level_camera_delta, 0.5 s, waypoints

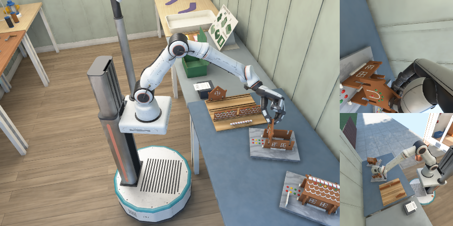R 479 1027 997, -5 66 -75, 100 -1 -7, 4, tips 21 51 176, 33 77 178, 9 75 178, -14 61 79, -31 60 72. Base. Camera 1218, -5 68 73, 100 8 0

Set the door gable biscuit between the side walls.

R500514500500500500496t501509497i499496499m499494497r500500499l501500500 B500500500
